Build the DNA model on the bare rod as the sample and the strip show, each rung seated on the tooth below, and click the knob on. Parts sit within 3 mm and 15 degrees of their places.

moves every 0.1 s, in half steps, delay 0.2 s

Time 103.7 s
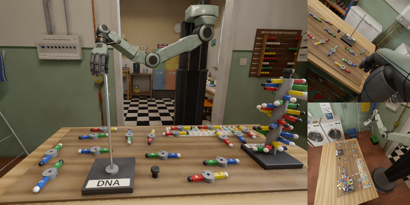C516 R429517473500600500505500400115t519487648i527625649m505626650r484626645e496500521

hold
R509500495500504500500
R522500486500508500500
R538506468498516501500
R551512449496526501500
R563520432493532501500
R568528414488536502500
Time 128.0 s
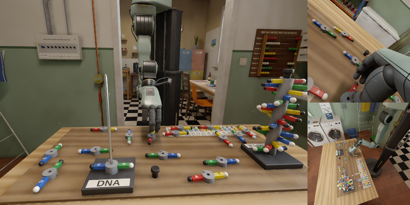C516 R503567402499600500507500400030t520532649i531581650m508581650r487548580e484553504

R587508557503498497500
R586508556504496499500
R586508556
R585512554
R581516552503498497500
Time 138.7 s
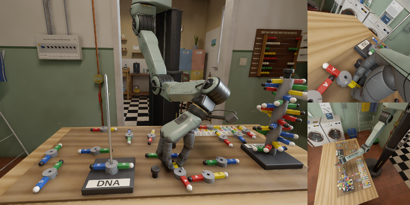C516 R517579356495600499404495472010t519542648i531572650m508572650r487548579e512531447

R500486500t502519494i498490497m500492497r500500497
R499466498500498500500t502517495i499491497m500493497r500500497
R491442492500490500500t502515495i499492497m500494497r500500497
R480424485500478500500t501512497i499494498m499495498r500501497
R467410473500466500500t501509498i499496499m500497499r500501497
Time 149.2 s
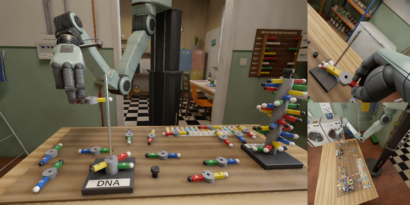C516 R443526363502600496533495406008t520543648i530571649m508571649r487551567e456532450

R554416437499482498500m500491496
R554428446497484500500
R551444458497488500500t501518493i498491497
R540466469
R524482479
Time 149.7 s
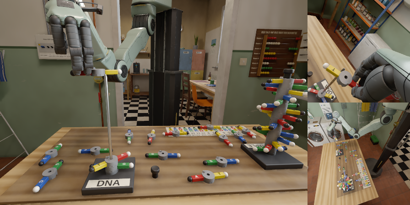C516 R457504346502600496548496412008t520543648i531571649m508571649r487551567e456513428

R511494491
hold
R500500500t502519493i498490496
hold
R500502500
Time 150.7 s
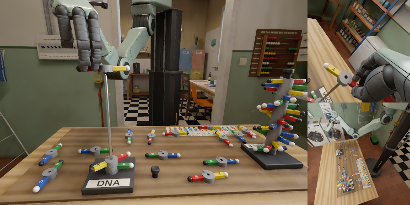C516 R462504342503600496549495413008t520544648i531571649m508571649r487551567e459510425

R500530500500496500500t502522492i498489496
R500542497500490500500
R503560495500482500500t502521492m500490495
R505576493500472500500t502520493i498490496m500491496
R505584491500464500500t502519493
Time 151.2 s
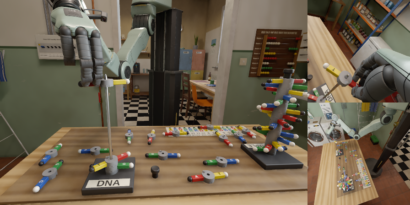C516 R462514342503600496554495416008t520543648i531571649m508571649r487551567e459514428

R508586491500460500500
R509584489499458498500
R511582491499456498500t502520493
R509582492500456500500
R510580494500460500500
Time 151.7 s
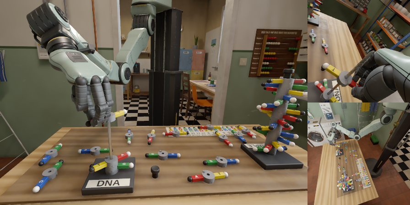C516 R464535339504600497578495438008t520543648i531571649m508571649r487551567e459516430

R512580495498464501500
R509572495498470501500
R506562498500478500500
R503546500500488500500
R501530502498494501500
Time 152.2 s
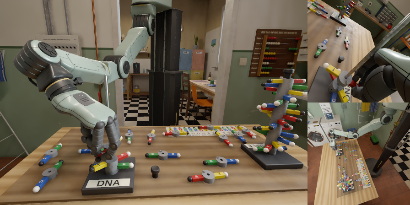C516 R467557338505600499595495470008t520543648i531571649m508571649r487551567e459508424

R501514502
hold
R500502500
hold
hold
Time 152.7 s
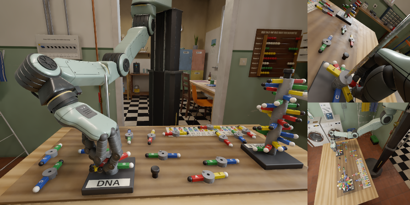C516 R467565337505600499597495476008t520543648i531571649m508571649r487551567e459506422

Rt501517494i498491497m499492496
R500500500t501507498i499496499m500497499
Rt500499500i500501500m500501500
R500500500
Ri500501500m500501500
R500496500t500499500i500501500
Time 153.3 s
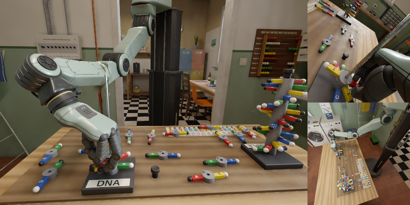C516 R467565337505600499597495476011t520542648i531572649m509572649r487551567e459506422

R500480500t500498500i500502500m500502500
R494464500t500493500i500507500m500506500r500499502
R467458491497500500500t500491500i500508500m500507500r500499506
R432464487494500500500r500497508
R401488507494498500500i500502501r500498508
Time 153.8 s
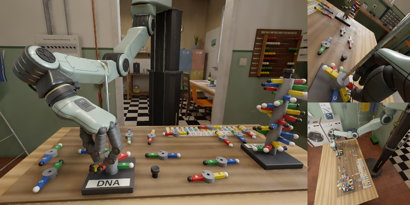C516 R466560337504600499597495476020t520537648i531577649m509576649r487551569e459506422

R384514533494496502500r500499506
R386534557494494502500r500500504
R397544571494494502500t500500501
R415550569494494502500
R432550559494496502500
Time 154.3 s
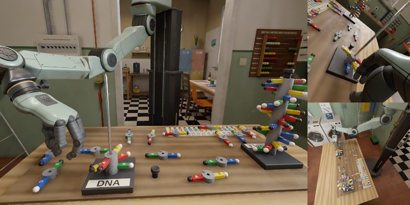C516 R438561345504600493598494480029t519532648i531580650m509580649r487548579e445501425

R458546540497496503500
R478538521
R494520508
R498504501500500500500
hold
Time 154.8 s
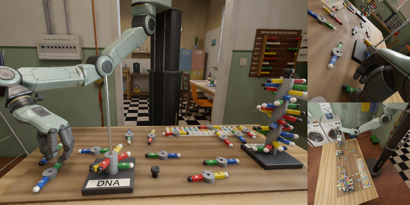C516 R424573356503599489599495484029t519532649i531580650m509580649r487548579e438508434

hold
R502516499t500503500i500497500m500499501
R502532499t500506500i500494500m500496501
R500530500t500506500i500494500m500492501
R499518498t500506500i500494500m500494500
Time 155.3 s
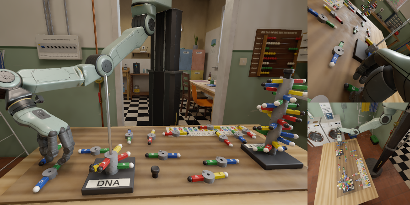C516 R424575356503599489599495484028t519532649i531580650m509580650r487548579e438508433

Rt500505500i500495500m500494500
R501504502t501512497i499493498m499494497r500500499
R501504502t502525490i498487495m499488494r500500497
Rt503529488i498486494m499487493r500500496
Rt502522491i498489496m499490495
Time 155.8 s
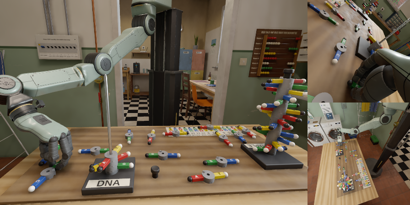C516 R424579356503599489599495484010t520541649i531570650m508571650r487548579e437506432

Rt502522492r500500497
R501498502t502520493m499490496r500500497
R500484500t502519493m500491496r500500497
R502470499t502518494i499491497r500501497
R504462499500508500500t502517494m500492496r500501497
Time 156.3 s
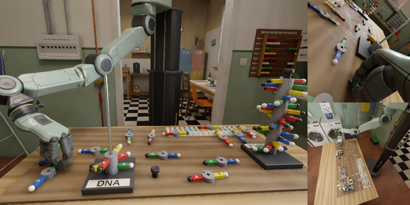C516 R424579356503599489599495484008t519543648i530570649m508571649r487549573e437506433

R508460501500518500500t502516495m499492497r500501497
R511464504500522500500t501515495i498492497m499493497r500501497
R515482503500532500500
R521504503500544500500t501514495r500501498
R525516505500548500500r500502499
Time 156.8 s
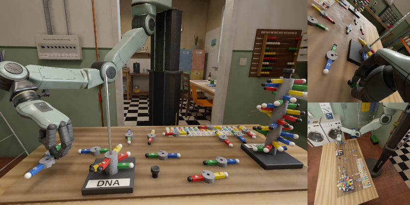C516 R426569356501599488595495470009t520542648i530570649m508571649r487550569e441515438

R525526505499548498500t501515495
R521536503499542498500t502517495m500492497
R511540501500524500500t502519494i499491497
R503536500
R500520500t502518494
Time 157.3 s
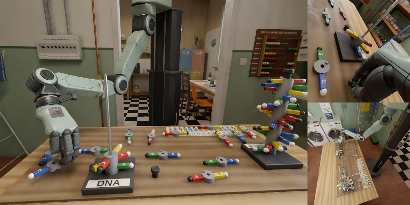C516 R432576357497599489575495434009t519542648i530570649m508571649r487552567e451532451

Rt501515495i499492497
Rt501514496m499493497
Rt501512496i499493498m499494497
Rt500509497i499496498m500496498
Rt500503499i500499500m500499500
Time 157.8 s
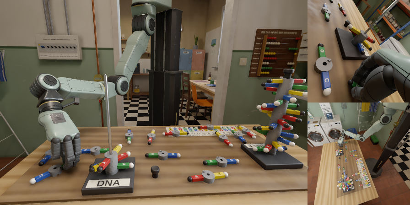C516 R432579357497599489574495433009t519542648i531570649m508571650r487552567e452533453

Rt500500499i500501500m501500500
R500498500t500499500m500501500
Ri500501500m500501500
Rt500499500i500501500m500501500
R500494500t500497500i500503500m500503500
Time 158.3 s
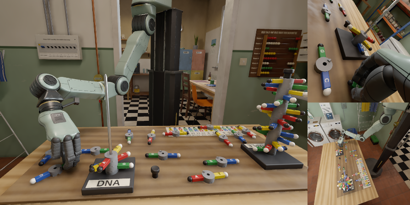C516 R432579357497599489574495433012t519540648i531571650m509572650r487552567e453533453

R500480500t500493500i500507500m500507500r500498504
R496464495t500493500i500508500m500507500r500499506
R482452479503500497500r500499506
R468450465506500495500t500497500r500499507
R464474460508500494500
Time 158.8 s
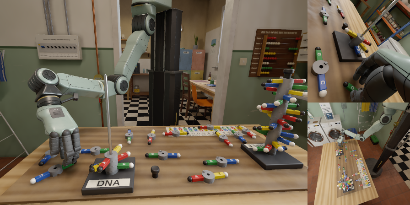C516 R431573356497599489574495433026t519534648i531579650m509579650r487551572e452532452

R466498463505500493500r500498505
R467506467503500495500
R469508469505500496500
R477514475
R483524483502502499500
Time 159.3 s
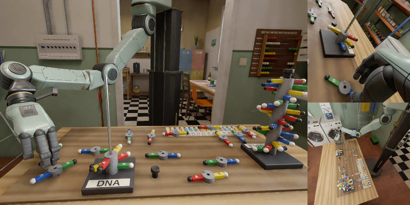C516 R422570346503600495574495433029t519532648i531580650m509580650r487548579e442517439

R492522491
hold
hold
hold
R503516500500494500500m500499500
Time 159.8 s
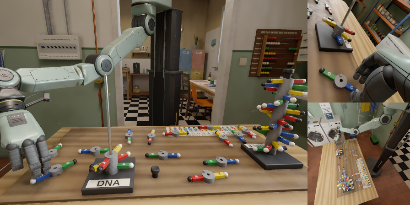C516 R419573343504600497573495432029t519532648i531580650m509580650r487548579e437507433

R504532499500490500500t500503500i500496500m500495500
R503528497t500507500i500493500
R502518499t500510500i500491500m500495500
R501508502t500503500i500496500m500495500
Rt500503500i500496500m500495500
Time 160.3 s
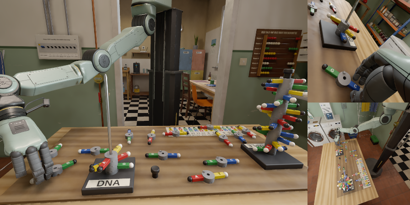C516 R420579343504600497576495436020t519536648i531575650m509576650r487548579e436502430

Rt500499500i499500500m500499500
Rt502517495i498491497m499493496r500500498
Rt504534486i497483494m498485492r500500496
Rt506541480i497479491m498480490
R498496501t505536483i497480492m499482491r500500496
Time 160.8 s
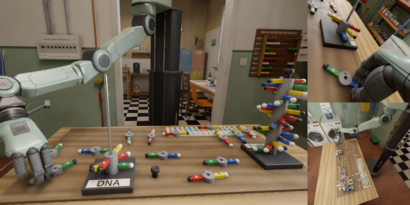C516 R420579343504600497576495436011t519541648i530571649m508571649r487548579e436502430

R500482500t505534484i497481492m500483492r500500497
R500466500t504530487i498483493m500485493r500500497
R506446500500502500500t503526490i499486495m499488495r500501497
R507428499500504500500t503521492i499488496m499490496r500501497
R512416498502504499500t502517494i498490496m500492496r500501497
